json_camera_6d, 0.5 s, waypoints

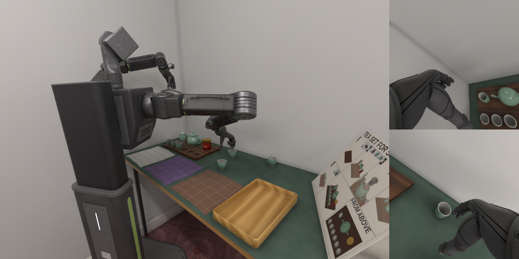R 189 107 1048, 5 96 27, 87 -18 47, 65, tips 12 1 104, 20 78 105, 5 78 105, -9 34 55, -18 33 50. L -158 -285 1224, 6 96 27, -30 27 -91, 81, tips 13 10 103, 18 -89 104, 3 -90 105, -11 -90 102, -24 -88 86. Base. Camera 483, -6 -96 -27
{"right": {"position": [0.189, 0.107, 1.048], "rotation": [-0.495, -0.210, 0.843, 0.867, -0.175, 0.466], "gripper": 0.065, "thumb": [0.012, 0.001, 0.104], "index": [0.020, 0.078, 0.105], "middle": [0.005, 0.078, 0.105], "ring": [-0.009, 0.034, 0.055], "little": [-0.018, 0.033, 0.050]}, "left": {"position": [-0.158, -0.285, 1.224], "rotation": [0.952, 0.026, -0.306, -0.302, 0.271, -0.914], "gripper": 0.081, "thumb": [0.013, 0.010, 0.103], "index": [0.018, -0.089, 0.104], "middle": [0.003, -0.090, 0.105], "ring": [-0.011, -0.090, 0.102], "little": [-0.024, -0.088, 0.086]}, "base": [0.000, 0.000, 0.000]}

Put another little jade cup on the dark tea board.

{"right": {"position": [0.387, 0.115, 0.985], "rotation": [0.061, -0.270, 0.961, 0.996, -0.041, -0.075], "gripper": 0.065, "thumb": [0.012, 0.001, 0.105], "index": [0.020, 0.078, 0.105], "middle": [0.005, 0.078, 0.105], "ring": [-0.009, 0.034, 0.055], "little": [-0.017, 0.033, 0.050]}, "left": {"position": [-0.158, -0.285, 1.224], "rotation": [0.952, 0.025, -0.306, -0.301, 0.271, -0.914], "gripper": 0.081, "thumb": [0.013, 0.010, 0.103], "index": [0.018, -0.089, 0.104], "middle": [0.003, -0.090, 0.105], "ring": [-0.011, -0.090, 0.102], "little": [-0.024, -0.088, 0.086]}, "base": [0.000, 0.000, 0.000]}
